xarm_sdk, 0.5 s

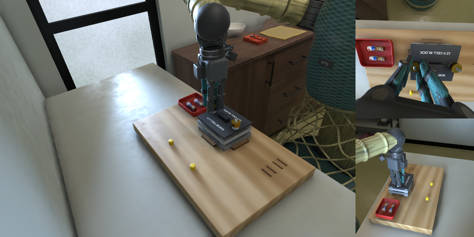R 718 71 122, 0 0 -100, 7 100 0, 20. Camera 982 591 504, -22 -77 -60, -93 35 -11
arm.set_servo_cartesian([718.1, 71.4, 122.3, -179.9, 0.2, 175.8])
arm.set_gripper_position(149)

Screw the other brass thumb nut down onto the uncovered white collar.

arm.set_servo_cartesian([718.4, 71.1, 123.0, -179.9, 0.0, 115.9])
arm.set_gripper_position(0)
